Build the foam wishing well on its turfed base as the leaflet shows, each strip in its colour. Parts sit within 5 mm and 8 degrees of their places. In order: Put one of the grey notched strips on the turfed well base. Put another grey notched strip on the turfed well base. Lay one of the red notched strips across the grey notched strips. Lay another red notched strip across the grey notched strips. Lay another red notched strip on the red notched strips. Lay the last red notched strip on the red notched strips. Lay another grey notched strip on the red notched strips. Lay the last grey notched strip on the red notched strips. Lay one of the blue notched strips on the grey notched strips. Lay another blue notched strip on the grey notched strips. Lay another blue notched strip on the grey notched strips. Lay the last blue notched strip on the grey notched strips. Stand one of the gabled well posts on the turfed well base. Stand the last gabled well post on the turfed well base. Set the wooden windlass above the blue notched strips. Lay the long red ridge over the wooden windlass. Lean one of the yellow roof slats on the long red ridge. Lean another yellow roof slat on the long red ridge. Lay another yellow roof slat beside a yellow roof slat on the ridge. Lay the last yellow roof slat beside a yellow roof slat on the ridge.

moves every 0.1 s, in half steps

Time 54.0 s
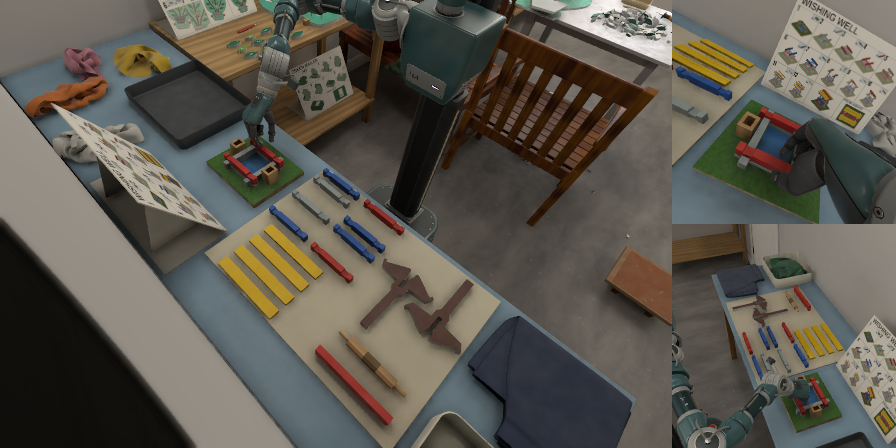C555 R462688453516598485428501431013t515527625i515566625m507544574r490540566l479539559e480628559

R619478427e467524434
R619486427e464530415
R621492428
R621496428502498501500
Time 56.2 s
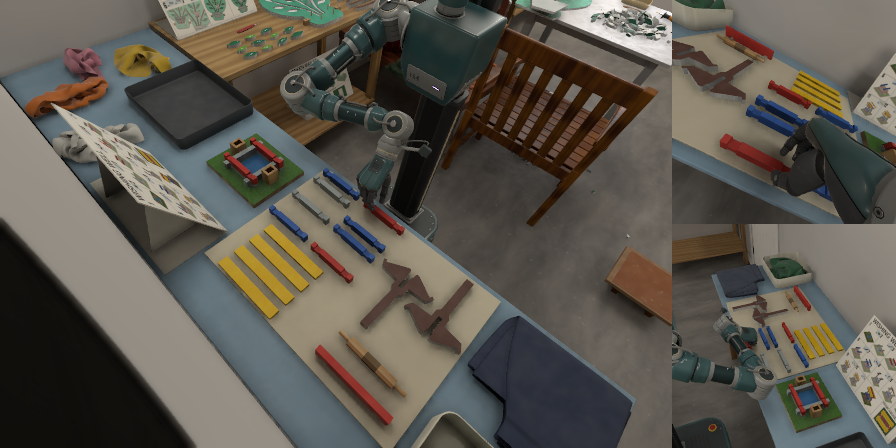C555 R543697403514598485428500430013t515527625i515566625m507544574r490540566l479539559e487660475

R502522496499498502500
R503524499
R502522501500500500500
R502516501
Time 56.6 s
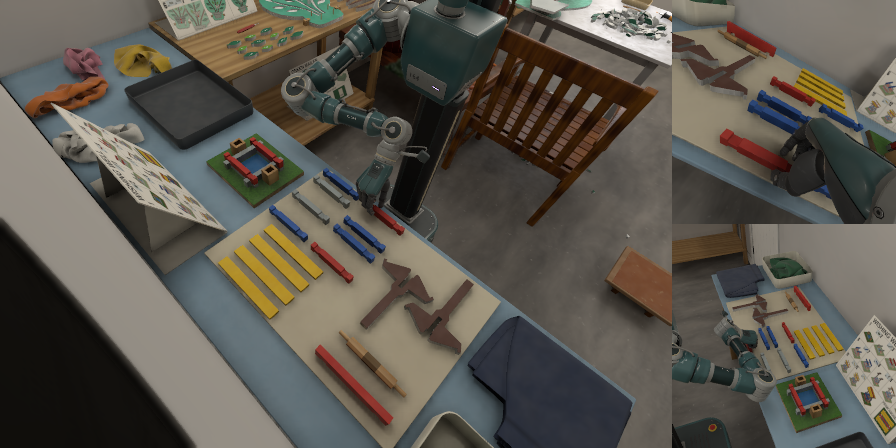C555 R543702402514598485429500430013t515527625i515566625m507544574r490540566l479539559e487662476

R503508499
hold
hold
hold
Rt500507499i500496500
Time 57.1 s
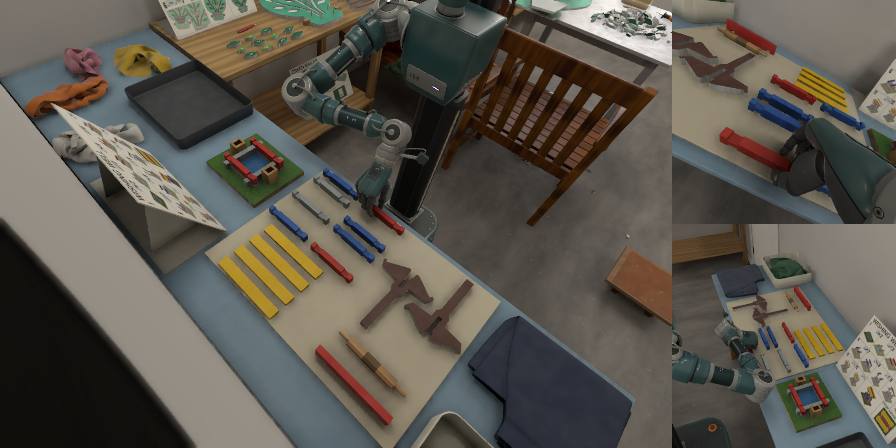C555 R543703402514598485429500430013t515527625i515566625m507544574r490540566l479539559e488662477

hold
Ri500496500
Rt500504500i501496500
Rt500501500i500498500
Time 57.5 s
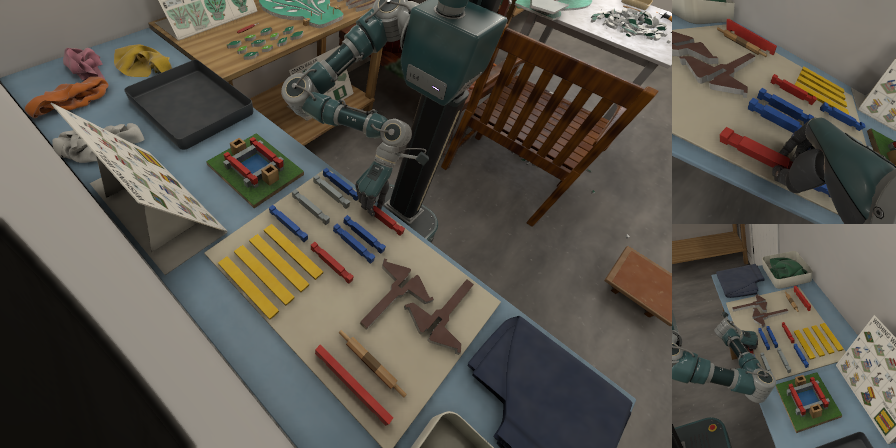C555 R543703402514598485429500430005t515533624i516562626m507544574r490540566l479539559e488662477

Rm499500499r500500499
R500486500500496500500m499500498l500500499
R497462503500490500500t500503499i500497499r500500498e482472501
R476442509500478500500m500499498e458450525
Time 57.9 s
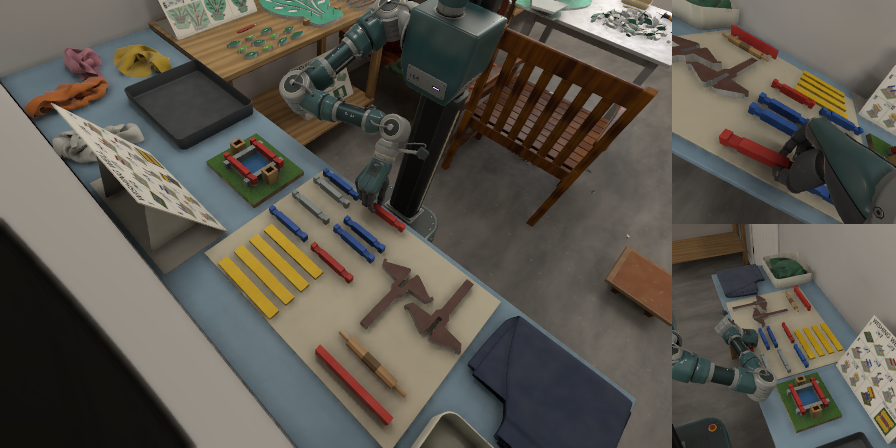C555 R542698403515598486432500426005t515533624i515561625m506544573r490540564l478539558e486660477

R441430519500462500500l501500499
R409432526500450500500
R390442533500444500500
R385452535500442500500
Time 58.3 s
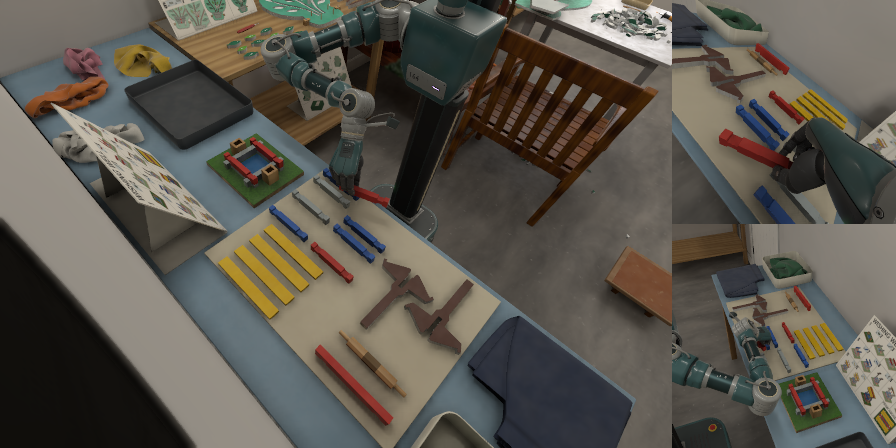C555 R522685409519598493463501407004t515533624i515561625m506543572r490540564l479539558e472645497

R383460534500442500500
R386468531498444499500e482432602
R387474529499448497500e492446575
R387478529498450499500
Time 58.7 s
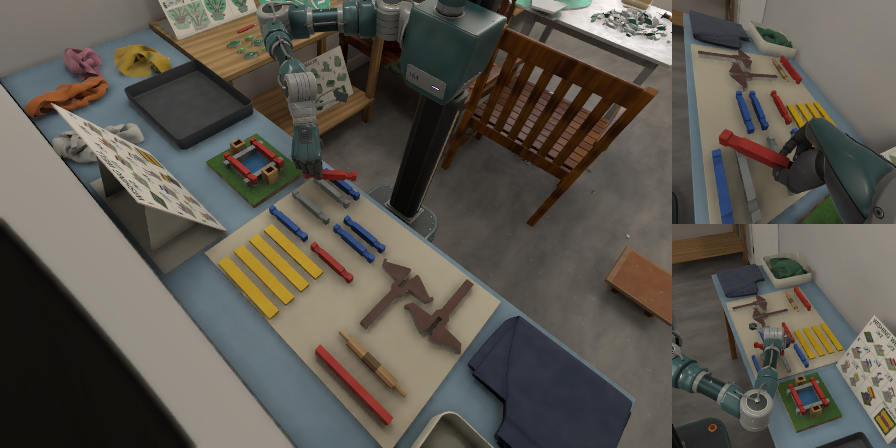C555 R498679416521598501502501400004t515533624i515561625m506543572r490540564l479539558e467632518

R387484529500448500500
R388488532500446500500
R386494533498444499500
R382504536498442499500
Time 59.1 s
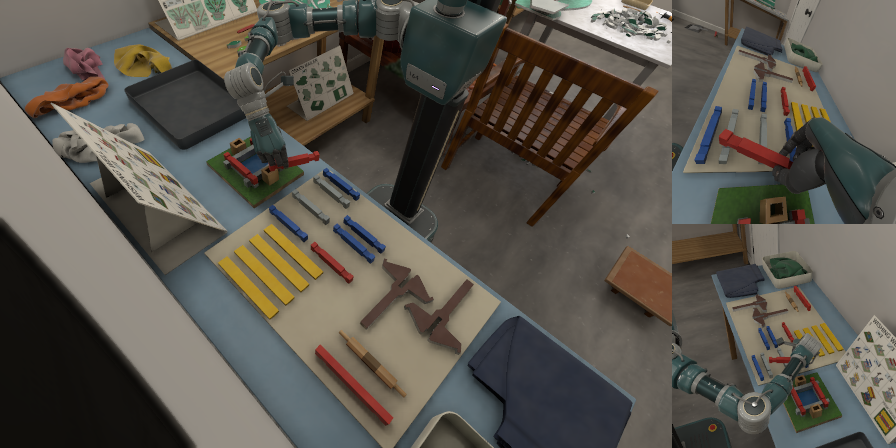C555 R473677423520598509540500408004t515533624i515561625m506543572r490540564l479539558e467632520

R386518533500442500500
R398534530502444501500
R433546520501458503500
R471548511501474503500e503508455
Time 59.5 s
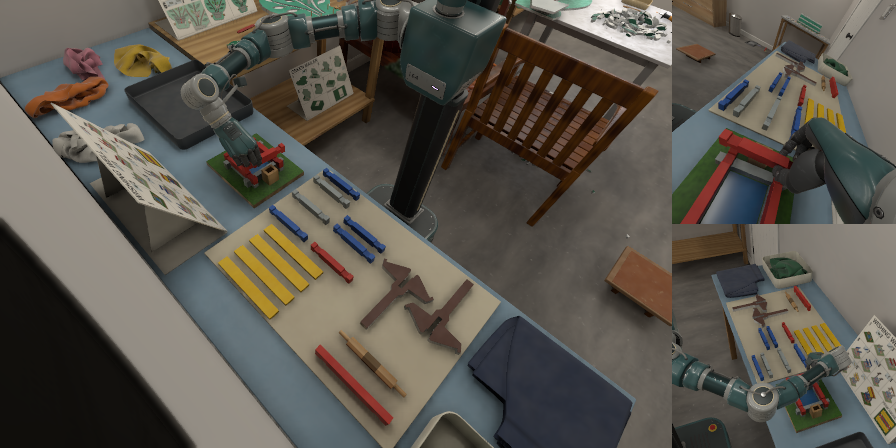C555 R454685429517597515568499427004t515533624i515561625m506543572r490540564l479539558e468635508

R493532506501488503500e501506474
R500510500
hold
R504500500
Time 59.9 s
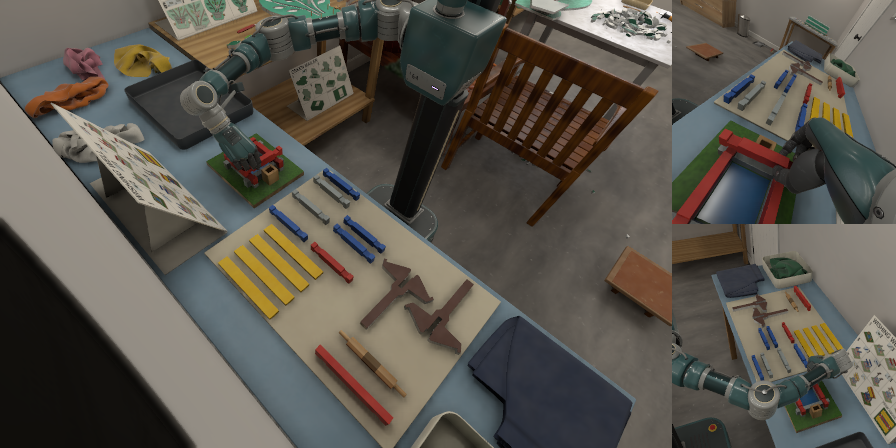C555 R454687429516598515570500429004t515533624i515561625m506543572r490540564l479539558e468636506

hold
hold
hold
R503502503503500499500
R502506505503502499500
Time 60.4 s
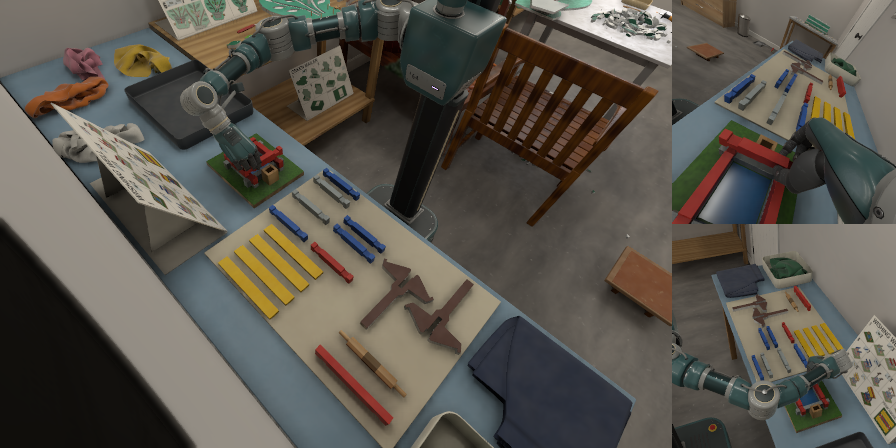C555 R454688429516597516570500429004t515533624i515561625m506543572r490540564l479539558e468636505

R503512503
R503514503
R504514502
R503512499
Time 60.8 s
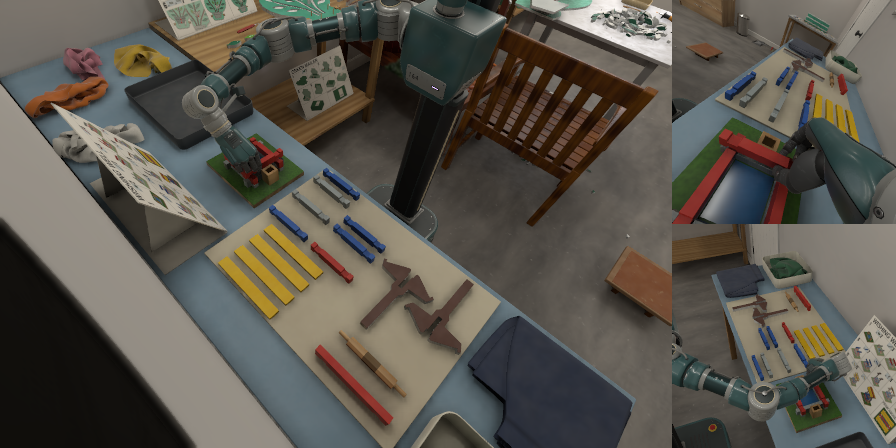C555 R454691430516597516570500428004t515533624i515561625m506543572r490540564l479539558e468637506

R503512499
R503512499
R504510500
R504506500
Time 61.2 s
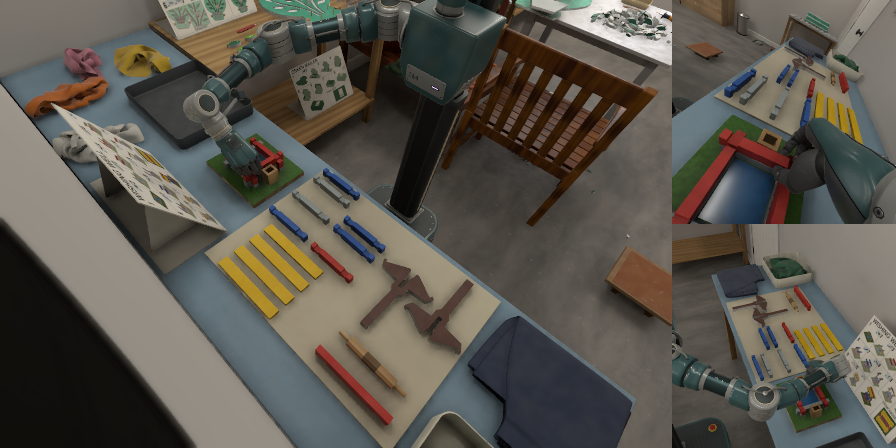C555 R454694430517597517570500428004t515533624i515561625m506543572r490540564l479539558e469638505

R504502502
R502500501
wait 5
Rt501501500i500499500
Rt500501500i500499500
Rt500499500i500501500
Rt500498500i500502500
Rt500497500i500503500
Rt500497500i500503500
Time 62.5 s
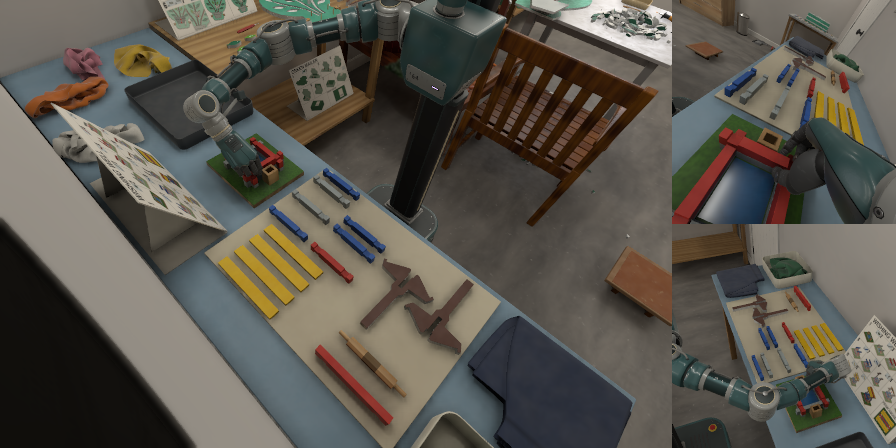C555 R454694430516597516570500428007t515531624i516563625m506543572r490540564l479539558e469639505

Rt500497500m500500501r500500501l500500501
Ri499502500m500500502r500500502
Rl500500502
Rt500499500
R505486498500504500500m500500501
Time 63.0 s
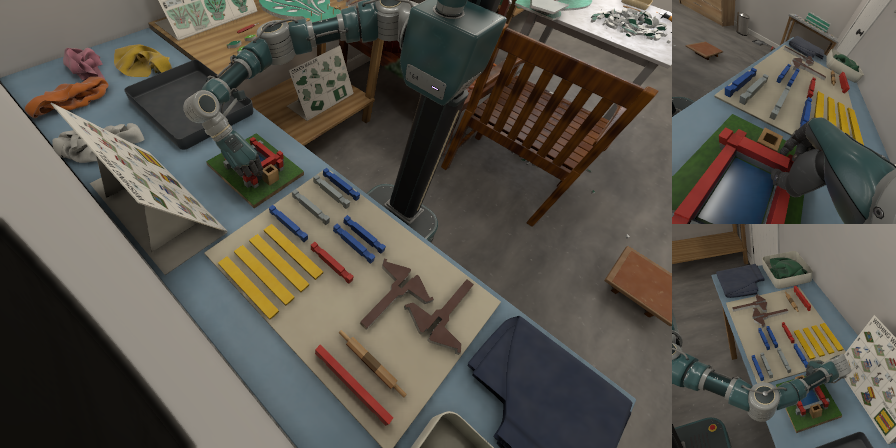C555 R454694430517597517570500428012t515528624i515566626m506543573r490540566l479539560e469639505

R510462493500510500500
R523446475500522500500
R544448448502538501500e496480514
R563460426502550501500e496480509
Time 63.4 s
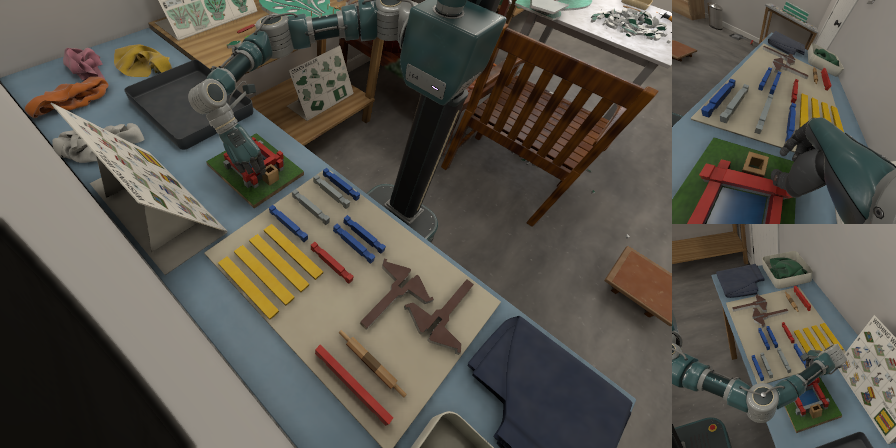C555 R460684422519597514553501415012t515528624i515566626m506543574r490540566l479539560e468635508

R571472414500556500500
R572484412499558502500
R574490411499558502500
R575494409497558501500
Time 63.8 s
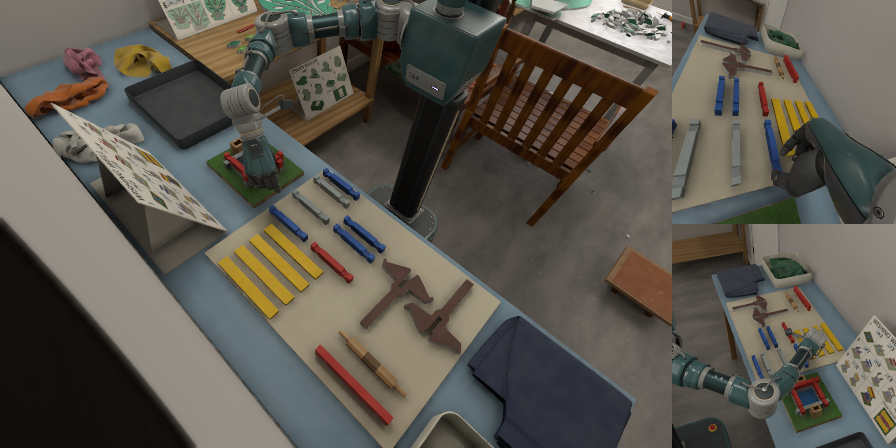C555 R475681403522597505514502401012t515528624i515566626m506543574r490540566l479539560e467633506

R576498407497558501500e504478449
R575504409499556502500
R577508410499556502500
R577516410499558502500
